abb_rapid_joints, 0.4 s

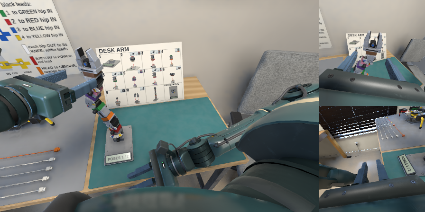R joints 43 66 -97 135 -3 -6 42, 261 -47 108, 24 89 -39, 97 -25 2, 26. L joints 110 42 -112 130 11 -35 92, 461 -14 350, 64 -72 -26, -76 -65 -5, 80. Torso joints 371. Base. Head -30 45. Camera 99 -41 559, 61 -35 -71, -50 -87 0
T_ROB_R: MoveAbsJ [43.3,66.2,-97.2,135.5,-3.2,-6.4,42.3], vmax, fine, tool0;
T_ROB_R: g_MoveTo 25.9;
T_ROB_L: MoveAbsJ [110.4,42.0,-111.6,130.2,11.3,-34.6,92.4], vmax, fine, tool0;
T_ROB_L: g_MoveTo 79.7;
Set_torso [371.1];
Set_base [0.0,0.0,0.0];
Set_head [-29.9,45.0];

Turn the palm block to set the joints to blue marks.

T_ROB_L: MoveAbsJ [110.2,41.4,-110.3,129.0,12.9,-33.6,93.7], vmax, fine, tool0;
Set_base [-0.1,-0.1,0.0];
Set_head [-29.8,45.0];
